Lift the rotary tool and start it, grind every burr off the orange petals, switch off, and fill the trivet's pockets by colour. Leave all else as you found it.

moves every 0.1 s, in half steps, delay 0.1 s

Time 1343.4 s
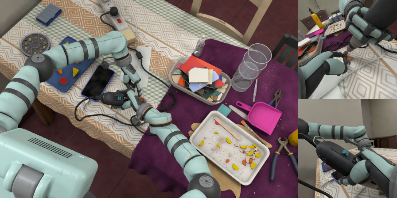C564 R492770375413548509496475597013t509514606i516545602m504534592e558729287 L504787394477592468408490538000t528435580i525404601m505466554e434728381

Li494510503
Li494511504
Li494513504
hold
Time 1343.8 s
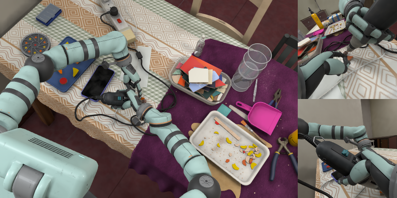C564 R492770375412548509496475597013t509514606i516545602m504534592e558729287 L504787394477592468408490538000t528435580i524404601m505466554e434728381

R502496499499498498500 Li494514504
Li494515504
Li494515504
Li494515504
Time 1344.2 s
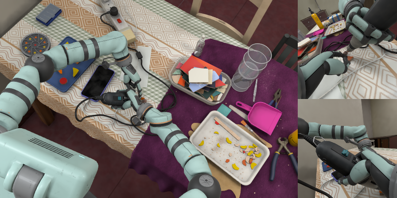C564 R492770375413548508495475597013t509514606i516545602m504534592e558729288 L504786394477592468408491538000t528435580i524405601m505466554e434728381

Li494515504
Li494516504
hold
R502498499
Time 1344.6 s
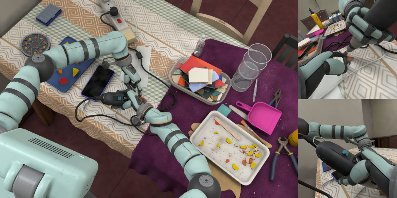C564 R492770375413548508495475597013t509514606i516545602m504534592e558729288 L505786394478592468408491538000t528435580i524406601m505466554e434728381

Li494516504
hold
R500496500 Li494517504
Li494517505
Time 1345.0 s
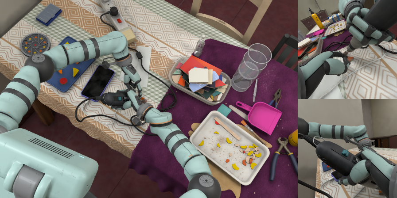C564 R492770375413548508495475597013t508514606i516545602m504534592e558729288 L505786394478592468408491538000t528435580i524406601m505466554e434728381

hold
Li494518505
hold
hold
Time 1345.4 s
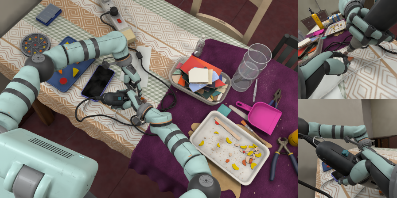C564 R492770375413548508495475597013t508514606i516545602m504534592e558729288 L505786394478592468408491538000t528435580i524406602m505466554e434728381

hold
Li494518504
hold
Li494519504
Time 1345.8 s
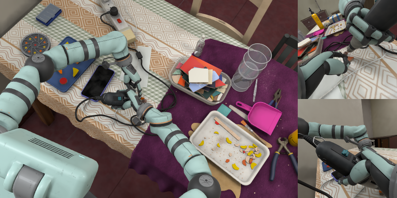C564 R492770375413548508495475597013t508514606i516545602m504534592e558729288 L505786394478592468408491538000t528435580i524407602m505466554e434728381

R505496496
R509492492
R519484479499496498500
R531478463499490498500
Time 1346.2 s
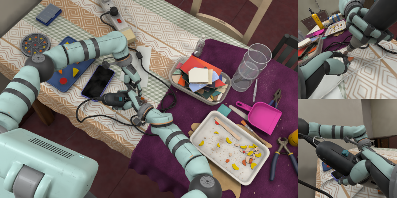C564 R493769374413548508495475597013t508514606i516545602m504534592e561727286 L505786394478592468408491538000t528435580i524408602m505466554e434728381

R543470448497486497500
R551466436495484497500 L490514498
R554464431495482497500 L490504498
R554462431495480497500 L492494496505500509500
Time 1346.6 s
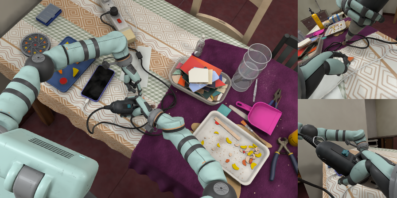C564 R502764363413549500487477596013t508514606i516545602m504534592e568720280 L505786394478592468408491538000t528435580i524409602m505466554e434728381

R554462431495480497500 L496484495506492508500i495514502
R554462431495480497500 L499474496508482506500i497512501
R551460430495482497500 L504474492514466504500i501500500
R547464434496482498500 L507484486515456503500i504490499
